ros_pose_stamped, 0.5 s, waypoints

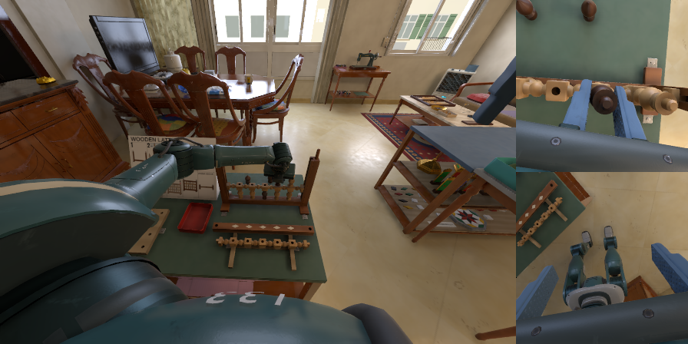R 393 -138 590, 0 0 -100, 0 -100 0, 110. L 602 244 165, 39 15 -91, 35 -94 -1, 25. Base. Head 31 41. Camera 102 44 662, 65 39 -65, 52 -86 0
right_pose: {position: {x: 0.3933, y: -0.1378, z: 0.5901}, orientation: {x: -1.000, y: 0.000, z: 0.000, w: 0.000}}
right_gripper: {position: 0.1100}
left_pose: {position: {x: 0.6019, y: 0.2436, z: 0.1650}, orientation: {x: -0.961, y: -0.173, z: -0.213, w: 0.042}}
left_gripper: {position: 0.0253}
base: {forward: 0.0000, left: 0.0000, turn_left: 0.000}
head: {pan: 0.541, tilt: 0.707}

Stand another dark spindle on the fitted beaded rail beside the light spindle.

right_pose: {position: {x: 0.3932, y: -0.1379, z: 0.5898}, orientation: {x: -1.000, y: 0.000, z: 0.000, w: 0.000}}
left_pose: {position: {x: 0.6021, y: 0.2435, z: 0.1586}, orientation: {x: -0.961, y: -0.173, z: -0.211, w: 0.043}}
left_gripper: {position: 0.0153}
base: {forward: -0.0002, left: 0.0001, turn_left: 0.000}
